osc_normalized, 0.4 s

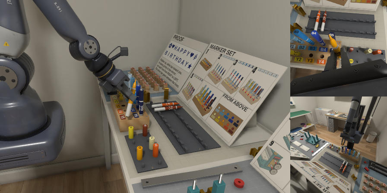R 402 14 137, 62 7 -78, 32 -93 17, 14. Base. Camera 247 -653 441, 27 87 -41, 96 -29 2

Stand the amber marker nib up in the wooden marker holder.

[-0.024, 0.315, 0.019, 0.231, -0.211, 0.276, 1.00, 0.000, 0.000, 0.000]
